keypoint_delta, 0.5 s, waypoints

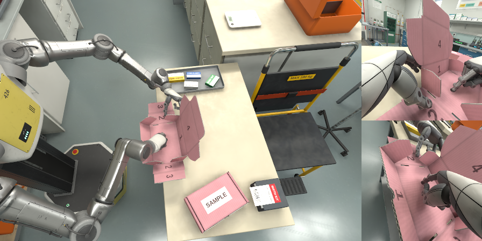R -115 957 370, -1 100 -1, 61 1 79, 0, tips 27 85 102, 31 120 131, 6 43 70, -10 40 64. L -37 926 543, -8 60 -80, -93 23 27, 84, tips 10 -1 134, 25 -101 135, 7 -101 135, -11 -43 71. Base. Camera 1728, 0 88 48, 100 0 0

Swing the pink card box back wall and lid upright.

R500512503493498487493500487t500500501i498475505m500500499 L477524492503499500493499499t500499500i500501500m500500500r500500500 B500500500
